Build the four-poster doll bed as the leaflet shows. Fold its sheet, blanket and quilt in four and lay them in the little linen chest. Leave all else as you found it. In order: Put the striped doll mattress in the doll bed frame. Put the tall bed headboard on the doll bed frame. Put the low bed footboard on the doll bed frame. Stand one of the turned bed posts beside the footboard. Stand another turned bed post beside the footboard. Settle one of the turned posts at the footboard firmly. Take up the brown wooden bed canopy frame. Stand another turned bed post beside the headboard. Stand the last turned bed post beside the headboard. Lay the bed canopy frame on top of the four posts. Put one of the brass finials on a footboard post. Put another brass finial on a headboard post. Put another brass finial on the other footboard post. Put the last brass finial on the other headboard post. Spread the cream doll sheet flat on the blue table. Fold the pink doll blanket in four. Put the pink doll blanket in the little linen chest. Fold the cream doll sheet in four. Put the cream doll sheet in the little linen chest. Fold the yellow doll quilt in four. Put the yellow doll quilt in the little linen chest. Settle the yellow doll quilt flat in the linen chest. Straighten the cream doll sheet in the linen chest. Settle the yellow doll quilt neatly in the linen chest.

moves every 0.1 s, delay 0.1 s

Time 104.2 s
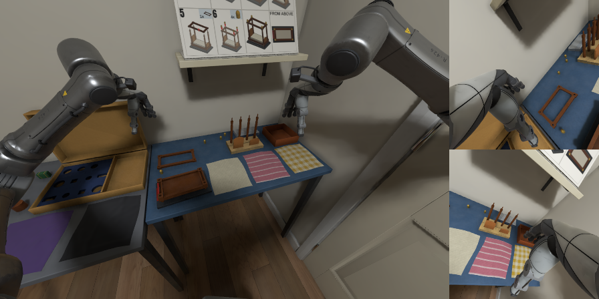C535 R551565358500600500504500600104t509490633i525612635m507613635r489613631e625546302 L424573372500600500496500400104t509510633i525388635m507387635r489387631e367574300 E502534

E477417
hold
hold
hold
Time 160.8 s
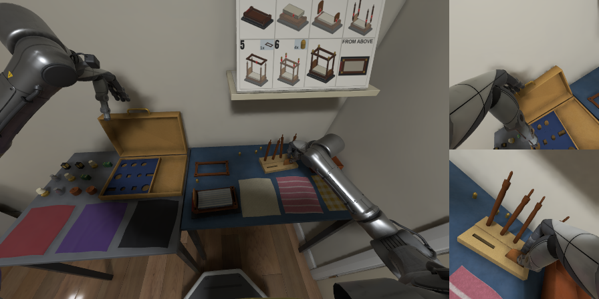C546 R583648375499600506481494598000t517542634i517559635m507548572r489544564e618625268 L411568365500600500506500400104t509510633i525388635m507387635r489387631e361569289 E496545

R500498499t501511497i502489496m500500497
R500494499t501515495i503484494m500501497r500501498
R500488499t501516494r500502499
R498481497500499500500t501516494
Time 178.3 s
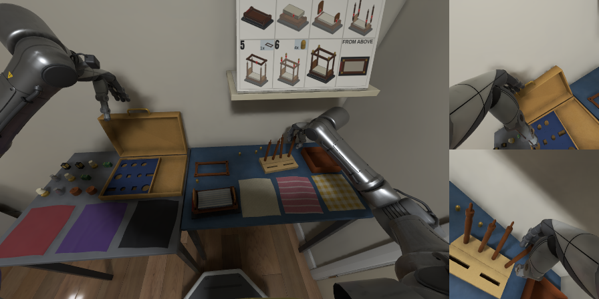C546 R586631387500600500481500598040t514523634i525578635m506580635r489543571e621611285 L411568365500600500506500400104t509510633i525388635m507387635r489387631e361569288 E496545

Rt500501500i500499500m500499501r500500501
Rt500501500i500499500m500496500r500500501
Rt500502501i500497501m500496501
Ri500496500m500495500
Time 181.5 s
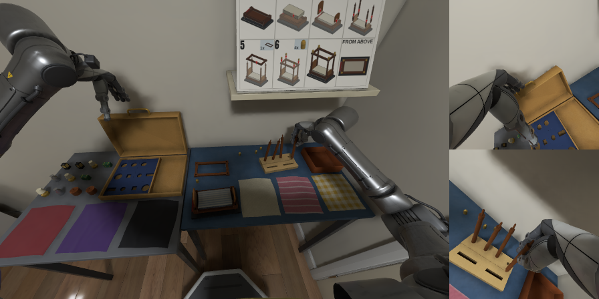C546 R585626377500600504478496597000t517542633i527561637m507552632r489547560e626611278 L411568365500600500506500400104t509510633i525388635m507387635r489387631e361569288 E496545

R491497461500494501500t501516494e509506476
R486496465500491500500t501516494e506504482
R480495470499488500500t501516494
R474494477499485500500t501516494
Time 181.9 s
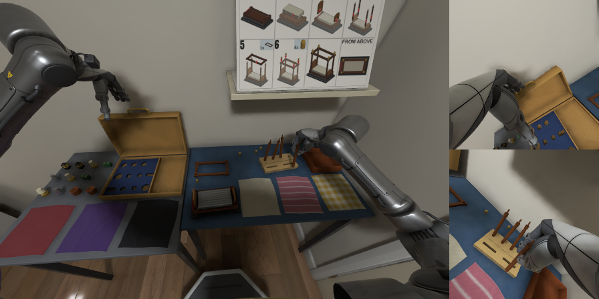C546 R580624364499600504466496594000t517542633i526561637m506552632r489547560e629612269 L411568365500600500506500400104t509510633i525388635m507387635r489387631e361569289 E496545

R470494481499483500500t501516494m500501500
R467494484499482500500t501516494
R466494485499482500500t500516494
R465493486499482500500t500516494
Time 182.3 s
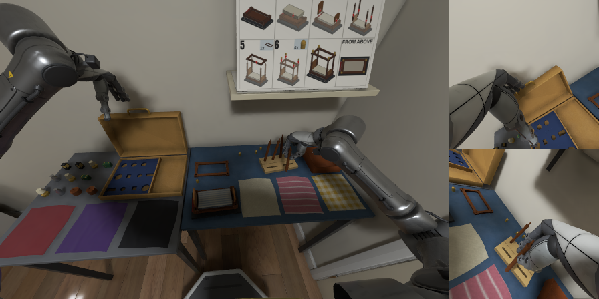C546 R567622357499600503445497583000t517542633i526561637m506552632r489547560e629610272 L411568365500600500506500400104t509510633i525388635m507387635r489387631e361569289 E496545

R465493486499482500500t500516494m500501501
R465493486499482500500t500516494
R465494486499482500500t500516494i496482493
R466494486499482500500t500516494e488500520
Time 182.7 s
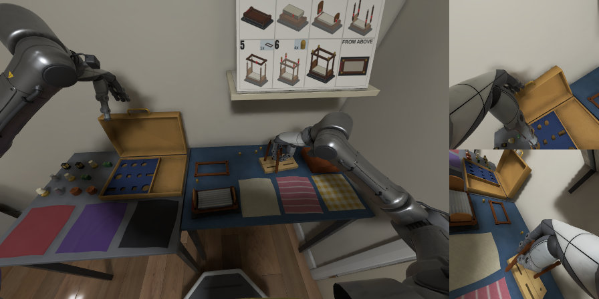C546 R553620352500600502426499567000t517542633i526561637m506552633r489547560e627609279 L411568365500600500506500400104t509510633i525388635m507387635r489387631e361569289 E496545

R466493486500482500500t500516494
R466493486500483500500t500516494
R466493486500483500500t500516494
R465493486499482501500t500516494
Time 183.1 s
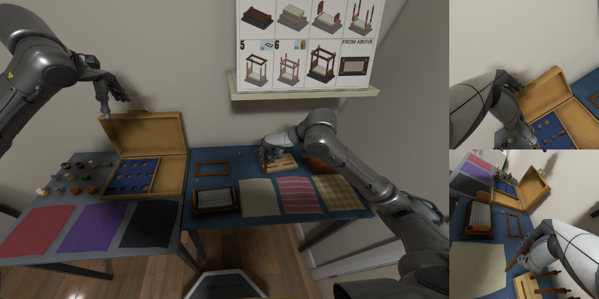C546 R539618347500600502412499547000t517542633i527560637m506553633r489547560e622608287 L411568365500600500506500400104t509510633i525388635m507387635r489387631e361569288 E496545

R466493486499482500500t500516494
R466494486499483500500t500516494
R466494486499483500500t500516494i495482492
R466496486499483501500t499513495i495484493m500502501e475502523
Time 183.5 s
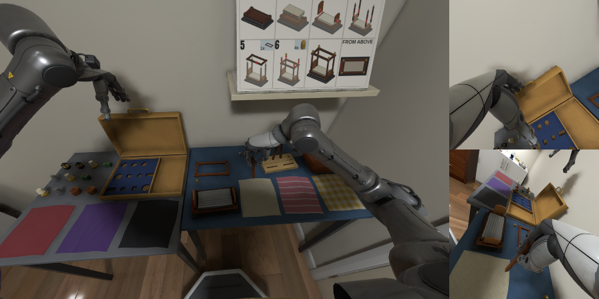C546 R524616341500600500403500524000t517542633i527560637m506553633r489547560e615606297 L411568365500600500506500400104t509510633i525388635m507387635r489387631e361569288 E496545

R467498487500485500500t500515495i495483493e473503521
R470501489500487500500t499513495i495484493
R474501491500489501500t499510497i496485494m501504502
R480501492500491501500t499510497
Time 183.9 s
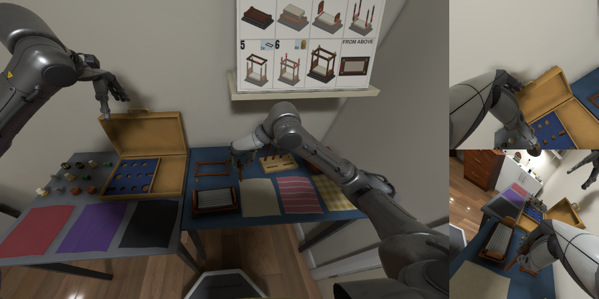C546 R512616337500600500400500504000t517541634i527560636m506554633r489547560e605607305 L411568365500600500506500400104t509510633i525388635m507387635r489387631e361569288 E496545

R486500494500494501500t499510496m500503501
R493500496500497500500t499511496i496486494m500501500
R498500498t499511496
Rt499511497m500501501
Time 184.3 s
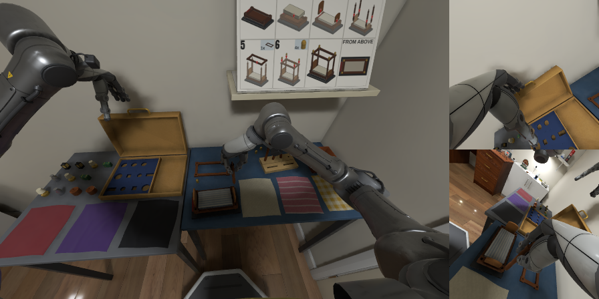C546 R508616336500600500400500498000t517541634i528559636m507555633r489547560e602607307 L411568365500600500506500400104t509510633i525388635m507387635r489387631e361569288 E496545

R501499499500500501500t499511497i495487495
Rt499511496
R501500500t499512496
R502502500499500501500t499511496
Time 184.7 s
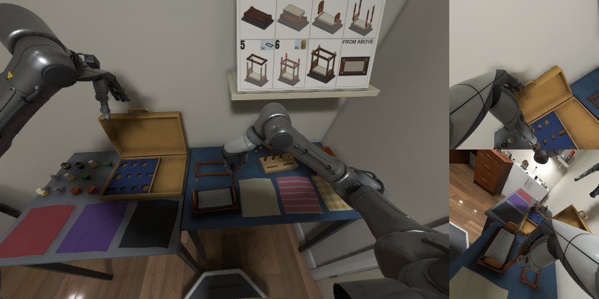C546 R508616336500600500400500498001t517540634i527559636m506555634r489547560e602607307 L411568365500600500506500400104t509510633i525388635m507387635r489387631e361569288 E496545

R503504501498500503500t499511496
R503504501498500504500t499511496i496486494
R503505501498500504500t499512496
R503505500498500504500t499512496m501500500
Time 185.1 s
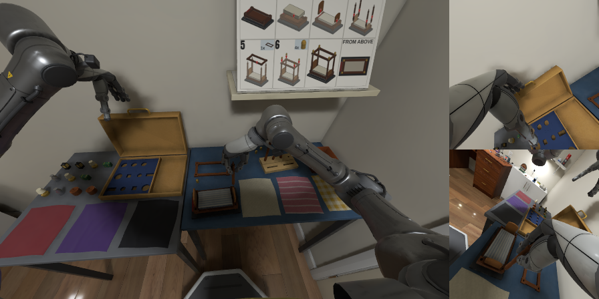C546 R508618336495600497400495498000t517540634i527559636m506555634r489547560e604610304 L411568365500600500506500400104t509510633i525388635m507387635r489387631e361569288 E496545

R502505500498500503500t499513496i496486494
R502505500499500502500t499513495
R501505499t499514495
R501503499t500514495i496485494
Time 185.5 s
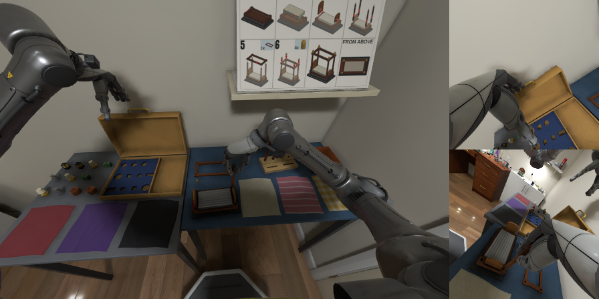C546 R509620337492600495400492499000t517540634i527559636m507555634r489547560e604611302 L411568365500600500506500400104t509510633i525388635m507387635r489387631e361569288 E496545

Rt499514495
Rt499514495
Rt499514496m499500500
Rt500514495
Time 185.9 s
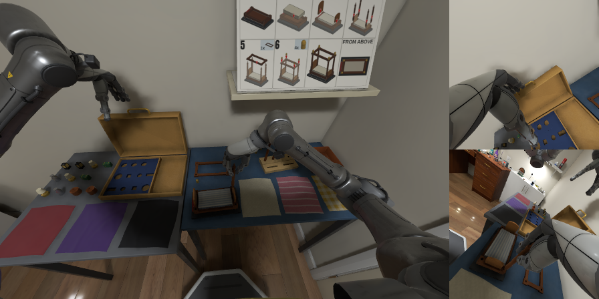C546 R509621337492600495400492499000t517540634i527559636m507555634r489547560e605612302 L411568365500600500506500400104t509510633i525388635m507387635r489387631e361569288 E496545

Rt500514495m500499500
Rt500515494m500499499
R501499499t500515494i495484493
Rt500515494m500499499
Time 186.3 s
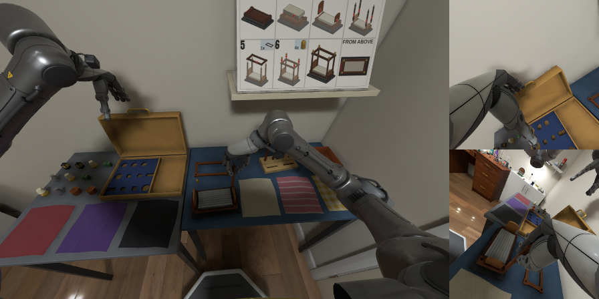C546 R509621337492600496400492499000t517541634i527559636m506555633r489547560e605612302 L411568365500600500506500400104t509510633i525388635m507387635r489387631e361569288 E496545

Rt500515495
Rt500516495
Rt500516494i496483493
R501499499499500500500t500517494
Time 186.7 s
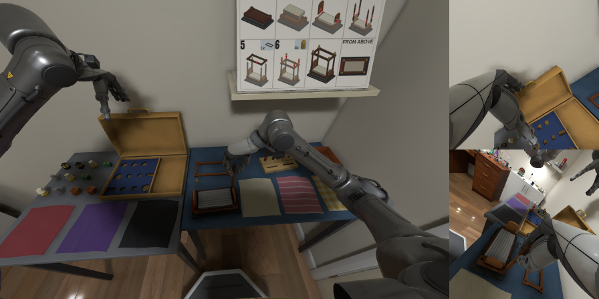C546 R509621337492600496400492499000t517541634i527559636m506554633r489547560e605612302 L411568365500600500506500400104t509510633i525388635m507387635r489387631e361569288 E496545

R501500498498500500500t500517494
R500500498497500501500t500516494m500498500
R500500499496500501500t500516494
Rt500516494
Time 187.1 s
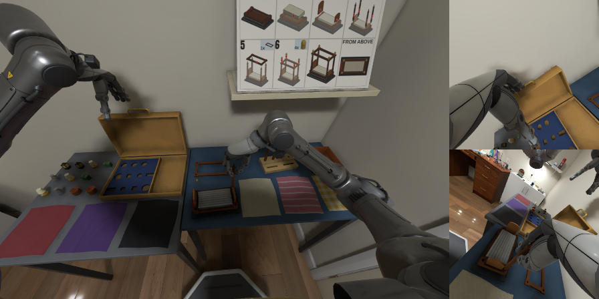C546 R509621336491599491400491499000t517541634i528558636m507554634r489547560e604612302 L411568365500600500506500400104t509510633i525388635m507387635r489387631e361569288 E496545

Rt500516494
Rt500516494i494484492
Rt500516494
Rt500516494
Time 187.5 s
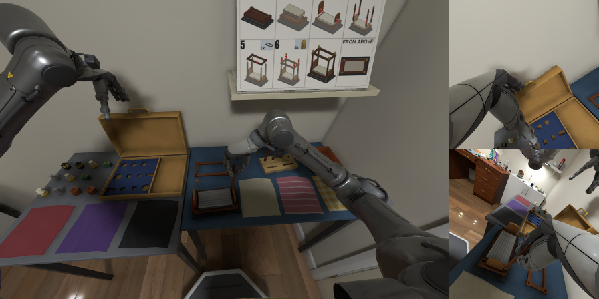C546 R509621336491599491400491499000t517541634i529557635m507554634r489547560e604611302 L411568365500600500506500400104t509510633i525388635m507387635r489387631e361569288 E496545

Rt500516494i493484493
Rt500516494m500499499
Rt500516494
Rt500516494i496483493
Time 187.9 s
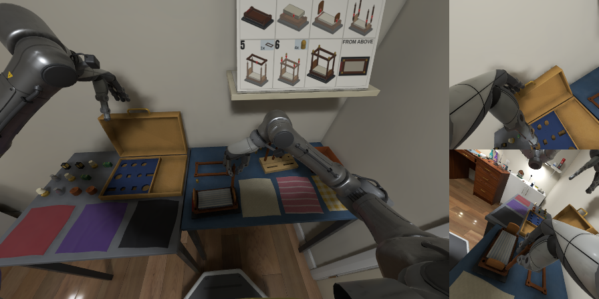C546 R509621336491599491400491499000t517541634i526560636m506553633r489547560e604611302 L411568365500600500506500400104t509510633i525388635m507387635r489387631e361569288 E496545

Rt500516494m500501500
Rt500516494i495482492
Rt500516494i494482492
Rt500516494i495483492
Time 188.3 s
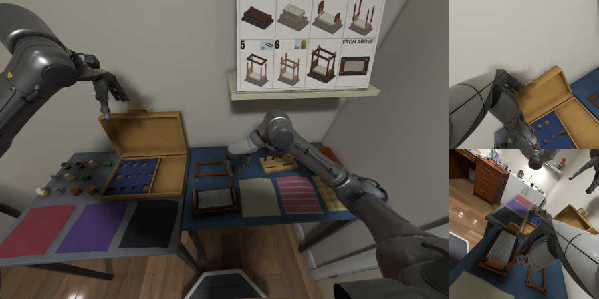C546 R509621336491599491400491499000t517541634i525560636m506553633r489547560e604611302 L411568365500600500506500400104t509510633i525388635m507387635r489387631e361569288 E496545

Rt500516495i497483493
Rt500516495
Rt499515495
Rt499515494i495481491
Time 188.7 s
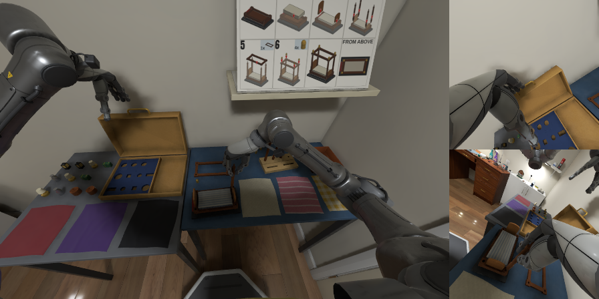C546 R509621336491599491400491499000t517542634i527560636m506554633r489547560e604611302 L411568365500600500506500400104t509510633i525388635m507387635r489387631e361569288 E496545

Rt499515494
Rt499515494i496482492
Rt499515494i497482493
Rt499513495i497484493m501502501
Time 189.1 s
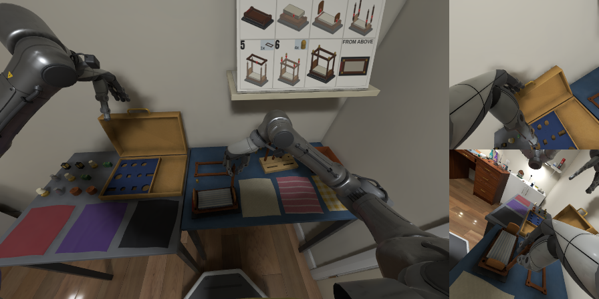C546 R509621336491599491400491499000t517541634i527559636m506554633r489547560e604611302 L411568365500600500506500400104t509510633i525388635m507387635r489387631e361569288 E496545

Rt498510497i495486495
Rt498508497i495488495
Rt498507498i496489496m500502501
Rt498506498i497489496
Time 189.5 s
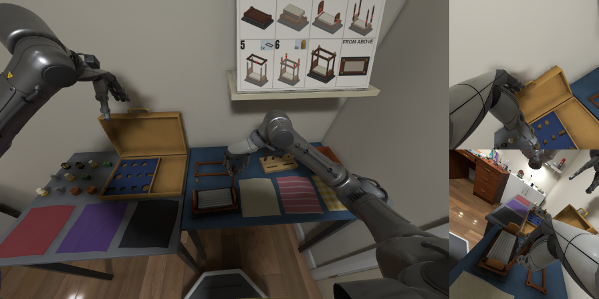C546 R509621336491599491400491499000t517540634i526560636m507554633r489547560e604611302 L411568365500600500506500400104t509510633i525388635m507387635r489387631e361569288 E496545

Rt498504499i498492497m500504502
Rt498504499
Rt498504499r500499501
Rt498504498
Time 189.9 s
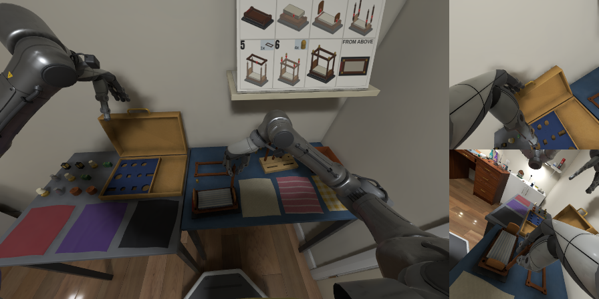C546 R509621336491599491400491499001t517540634i526560636m506555634r489546561e604611302 L411568365500600500506500400104t509510633i525388635m507387635r489387631e361569288 E496545

Rt498504498r500499502
Rt498504499
Rt499504499
Rt499504499
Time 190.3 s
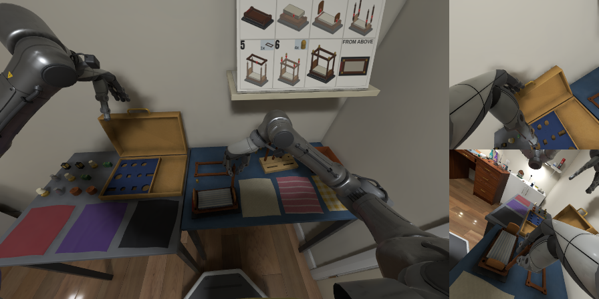C546 R509621336491599491400491499001t517539634i526559636m506555634r489545562e604611302 L411568365500600500506500400104t509510633i525388635m507387635r489387631e361569288 E496545

Rt499504499
Rt499504499
Rt499504499
Rt499504499
Rt499504499
Rt499504499
Rt499504499
R500500499500500499500t498504499
Rt498504499
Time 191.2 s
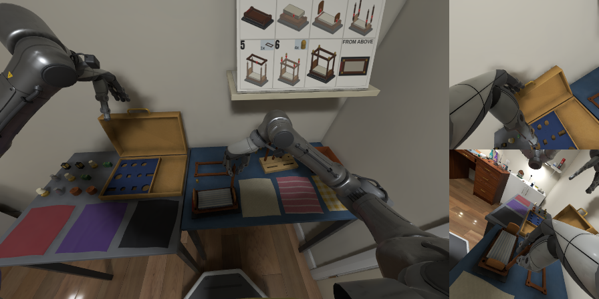C546 R509621336492599491400492499001t517539634i526559636m506555634r489545563e604611302 L411568365500600500506500400104t509510633i525388635m507387635r489387631e361569288 E496545

R500500499500500498500t498504499
R500501499t498504499
Rt498504499
R501501498t498504499
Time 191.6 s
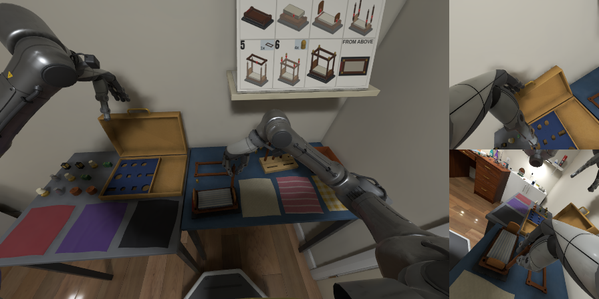C546 R509622336493599490400493499001t517539634i526559636m506555634r489545563e604611303 L411568365500600500506500400104t509510633i525388635m507387635r489387631e361569288 E496545

R501501498t498504499
R501502499t498504499
Rt498504499
R501502499t498504498
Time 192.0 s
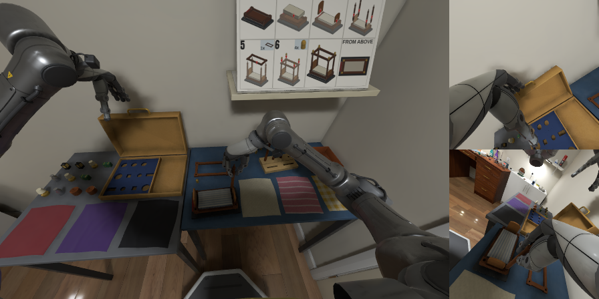C546 R509622336493599490400493499001t517539634i526559636m506555634r489545563e604611302 L411568365500600500506500400104t509510633i525388635m507387635r489387631e361569288 E496545

R501503499t498505498m500502501
R501504499t498506498i498492497r500500499
R501499499t498507498r500501499
Rt498507498r500501498
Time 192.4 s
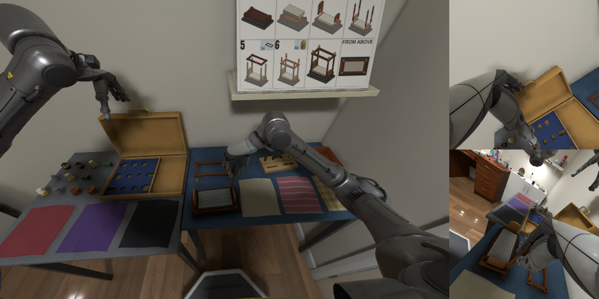C546 R509623337493599490400493499001t517539634i526559636m506555634r489546562e604611302 L411568365500600500506500400104t509510633i525388635m507387635r489387631e361569289 E496545

Rt498507498m501501500
Rt498507498
Rt498507498
Rt498507498
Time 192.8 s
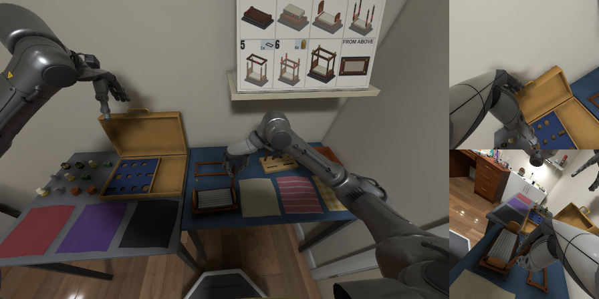C546 R509622336493599490400493499002t517539634i527559636m507556634r489546560e604611302 L411568365500600500506500400104t509510633i525388635m507387635r489387631e361569288 E496545

R500499499t498504499i498494498m500502501r500500501
R500499500t499503499r500499502
R501498500t499503499r500499503
Rt499503499i498494498
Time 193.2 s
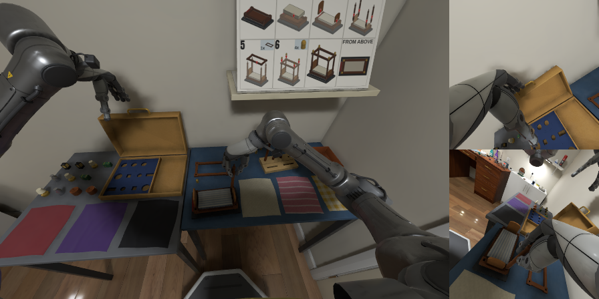C546 R509622337493599490400493499002t517539634i527559636m507556634r489546562e604611302 L411568365500600500506500400104t509510633i525388635m507387635r489387631e361569288 E496545

Rt499503499r500499502
Rt499504499m500500501
Rt499504499i499496499m500499500
Rt499504499r500500501
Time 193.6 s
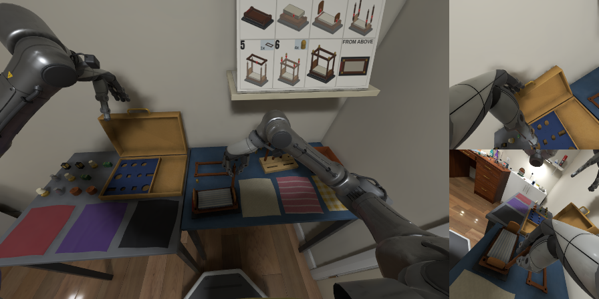C546 R509622337493599490400493499003t516538634i526558636m507557635r489545564e604611303 L411568365500600500506500400104t509510633i525388635m507387635r489387631e361569288 E496545

Rt499504499
Rt499504499
Rt499504499
Rt499505499
Rt499505499
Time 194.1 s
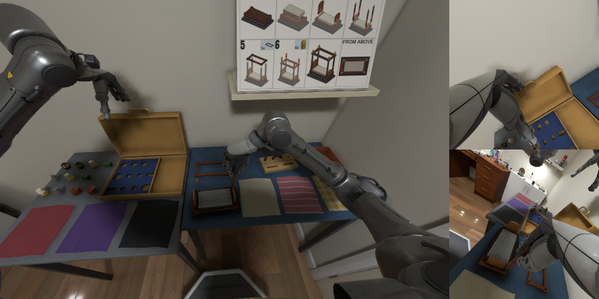C546 R509622337493599490400493499003t516538634i526558636m507557635r489545565e604611303 L411568365500600500506500400104t509510633i525388635m507387635r489387631e361569288 E496545

Rt499504499
Rt499504498
Rt499504498
Rt499504499
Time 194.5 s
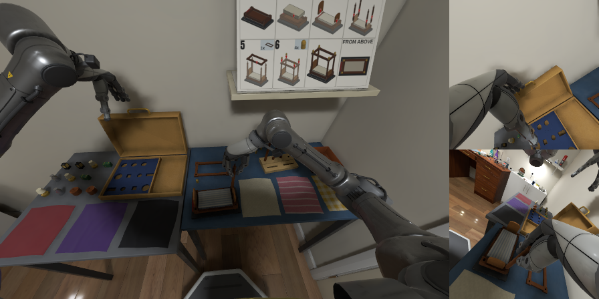C546 R509622337493599490400493499003t516538634i526558636m507557635r489545565e604611302 L411568365500600500506500400104t509510633i525388635m507387635r489387631e361569288 E496545

Rt499504499
Rt499505499
Rt500505499
Rt500504499m500499499
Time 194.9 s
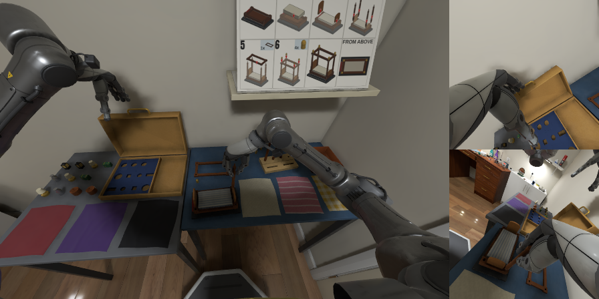C546 R509622337493599490400493499003t516538634i526558636m507557635r489545565e604611303 L411568365500600500506500400104t509510633i525388635m507387635r489387631e361569288 E496545

hold
hold
hold
hold
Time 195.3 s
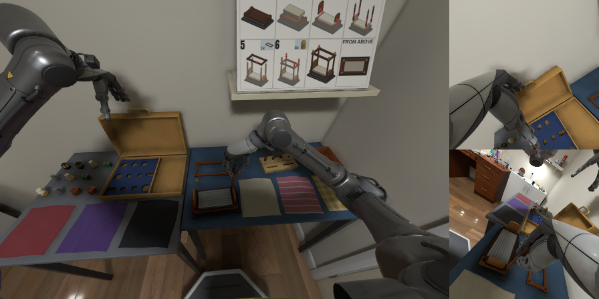C546 R509622337493599490400493499003t516538634i526558636m507557634r489545565e604611303 L411568365500600500506500400104t509510633i525388635m507387635r489387631e361569288 E496545

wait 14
R501501498
R501502498
R501503498
R500503499
R500504499
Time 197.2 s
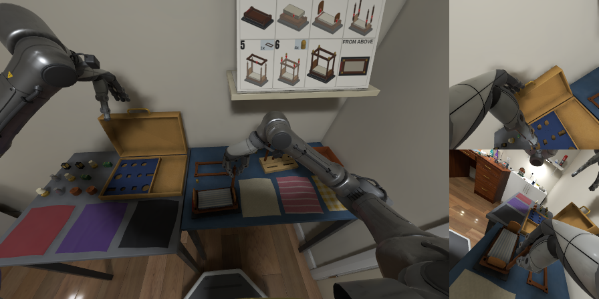C546 R509623336493599490400493499003t516538634i526558636m507557634r489545565e604612302 L411568365500600500506500400104t509510633i525388635m507387635r489387631e361569288 E496545

R501503499
R501503499
R501503499
R500503499
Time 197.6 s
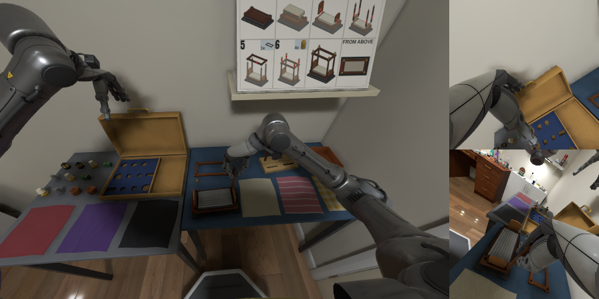C546 R509625336493599490400493499003t516538634i526558636m507557634r489545565e604612301 L411568365500600500506500400104t509510633i525388635m507387635r489387631e361569288 E496545

R500502500
R501502500
R501502499
R501502499
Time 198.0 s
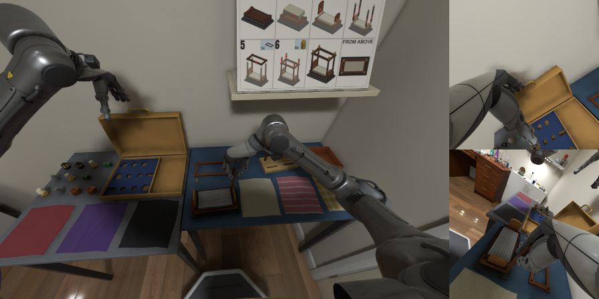C546 R509626336493599490400493499003t516538634i526558636m507557634r489545565e604613301 L411568365500600500506500400104t509510633i525388635m507387635r489387631e361569288 E496545

R501503499
R501499499t500505498i498496498
Rt500506498m500498499r500500499
Rt500506499
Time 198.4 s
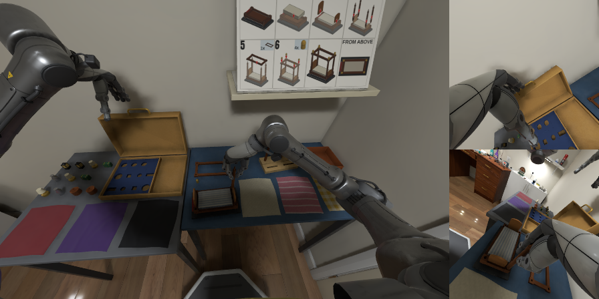C546 R509626336493599490400493499003t516538634i526558636m507557634r489545565e604613301 L411568365500600500506500400104t509510633i525388635m507387635r489387631e361569288 E496545

Rt500506499m500499500
Rt500506499
hold
Rt500506498i499494498m500498499
Rt501512496i498491497m500495497
Rt501517494i497489496m499493496r500501498
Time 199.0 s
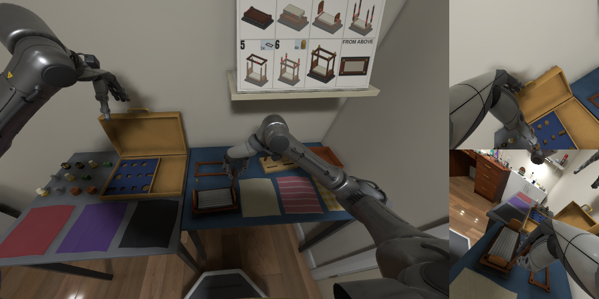C546 R509626336493599490400493499003t517539634i526558636m507557634r489545564e604613301 L411568365500600500506500400104t509510633i525388635m507387635r489387631e361569288 E496545

Rt501517494
Rt501517494m500493497r500501498
Rt501517494i498489496r500501498
Rt501517494
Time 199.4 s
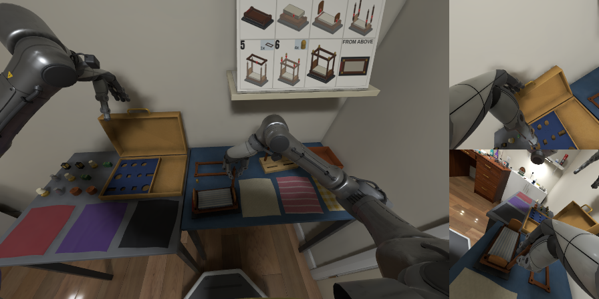C546 R509626336493599490400493499001t517539634i526559636m507555634r489546562e604613301 L411568365500600500506500400104t509510633i525388635m507387635r489387631e361569288 E496545

R501500499t501517494
R501503499t501517494
R501505499t501517494
R500507498t501516494
